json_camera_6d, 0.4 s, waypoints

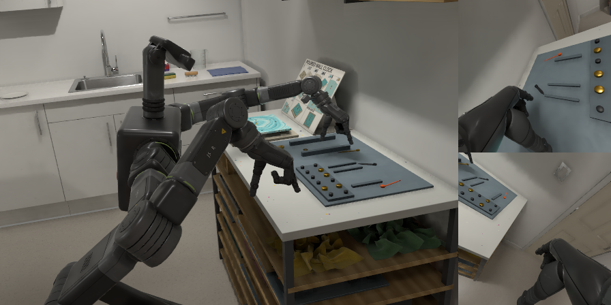R 111 88 1039, 7 93 36, 99 -10 6, 65, tips 15 -9 124, 15 98 126, 7 44 74, -10 40 66, -21 39 60. L 398 -48 1623, 7 93 36, -84 -14 52, 67, tips 15 9 124, 15 -102 125, 6 -43 74, -10 -40 66, -22 -39 59. Base. Camera 645, -7 -93 -36
{"right": {"position": [0.111, 0.088, 1.039], "rotation": [-0.087, -0.355, 0.931, 0.994, -0.095, 0.057], "gripper": 0.065, "thumb": [0.015, -0.009, 0.124], "index": [0.015, 0.098, 0.126], "middle": [0.007, 0.044, 0.074], "ring": [-0.010, 0.040, 0.066], "little": [-0.021, 0.039, 0.060]}, "left": {"position": [0.398, -0.048, 1.623], "rotation": [-0.533, 0.338, -0.776, -0.843, -0.139, 0.519], "gripper": 0.067, "thumb": [0.015, 0.009, 0.124], "index": [0.015, -0.102, 0.125], "middle": [0.006, -0.043, 0.074], "ring": [-0.010, -0.040, 0.066], "little": [-0.022, -0.039, 0.059]}, "base": [0.000, 0.000, 0.000]}

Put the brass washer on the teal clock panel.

{"right": {"position": [0.111, 0.088, 1.038], "rotation": [-0.087, -0.355, 0.931, 0.994, -0.094, 0.057], "gripper": 0.065, "thumb": [0.015, -0.009, 0.124], "index": [0.015, 0.103, 0.125], "middle": [0.007, 0.044, 0.074], "ring": [-0.010, 0.040, 0.065], "little": [-0.021, 0.039, 0.060]}, "left": {"position": [0.393, -0.050, 1.628], "rotation": [-0.519, 0.340, -0.784, -0.852, -0.135, 0.505], "gripper": 0.062, "thumb": [0.015, 0.004, 0.124], "index": [0.015, -0.097, 0.125], "middle": [0.006, -0.043, 0.074], "ring": [-0.010, -0.040, 0.065], "little": [-0.021, -0.039, 0.059]}, "base": [0.000, 0.000, 0.000]}
